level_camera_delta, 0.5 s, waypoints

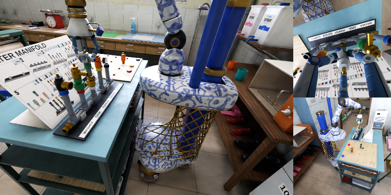R -234 206 541, 0 100 -1, -83 -1 -56, 29, tips 0 -21 146, 25 6 148, -14 14 146. Base. Camera 1235, 3 58 82, 100 -6 0

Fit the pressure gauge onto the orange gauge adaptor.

R500489500500480500519t500489500i504508499m488503501 B500500500
